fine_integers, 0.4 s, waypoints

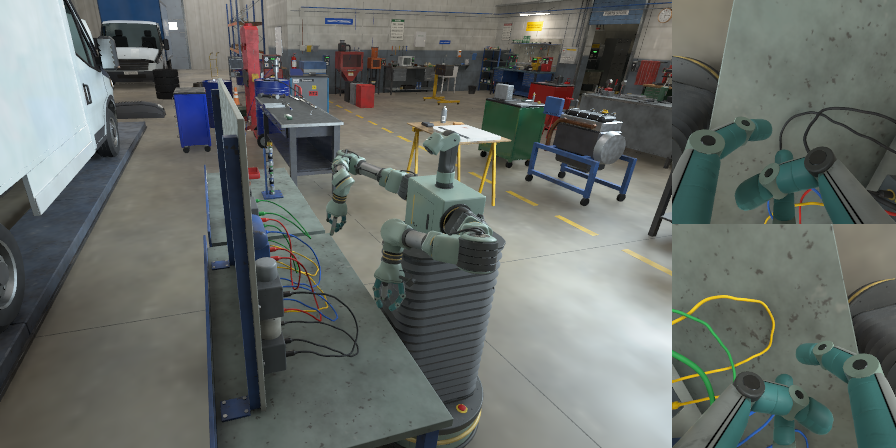R 370 -293 200, 15 -15 -98, -65 73 -21, 31, tips 0 28 103, 18 10 146, -18 11 147. L 368 297 206, 15 16 -98, 64 73 22, 31, tips 0 -28 103, 18 -10 146, -18 -10 147. Base. Camera 831 1269 973, -27 -87 -42, -96 29 1
37048,-29316,20050,-10807,28466,-3024,3091,0,2818,10251,1837,1026,14603,-1822,1073,14693,36810,29667,20560,10719,28513,3106,3074,0,-2824,10265,1848,-1018,14614,-1805,-1031,14704,0,0,0

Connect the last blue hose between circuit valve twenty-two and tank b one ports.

36770,-29951,19999,-10545,28651,-3026,3071,0,2819,10272,1823,1029,14608,-1844,1061,14706,36579,30019,20367,10489,28743,3086,3108,0,-2814,10270,1843,-1005,14618,-1791,-1033,14708,-6,-1,2
